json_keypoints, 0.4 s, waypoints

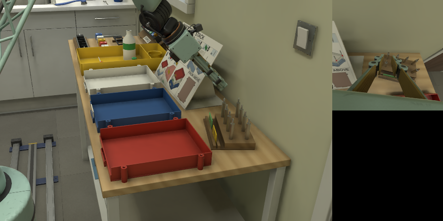R 358 -790 176, -9 -69 -72, -99 13 0, 30. Base. Camera -781 -263 668, 86 -25 -44, -27 -96 2
{"arm": {"points": [368.0, -707.8, 262.5, 382.4, -793.3, 176.0, 333.1, -786.9, 175.8]}, "base": [0.0, 0.0, 0.000]}

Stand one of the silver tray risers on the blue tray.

{"arm": {"points": [372.6, -704.0, 249.8, 385.9, -789.6, 163.2, 336.7, -783.0, 163.3]}}
